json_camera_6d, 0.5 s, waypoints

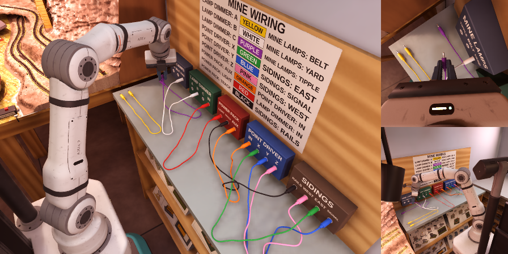R -111 -201 1108, -2 52 85, 99 -9 8, 10. Camera 727, -2 -72 -69
{"arm": {"position": [-0.111, -0.201, 1.108], "rotation": [-0.118, -0.849, 0.515, 0.993, -0.090, 0.080], "gripper": 0.010}}

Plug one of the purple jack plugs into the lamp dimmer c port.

{"arm": {"position": [-0.063, -0.149, 1.049], "rotation": [0.432, -0.784, 0.446, 0.892, 0.299, -0.339], "gripper": 0.000}}
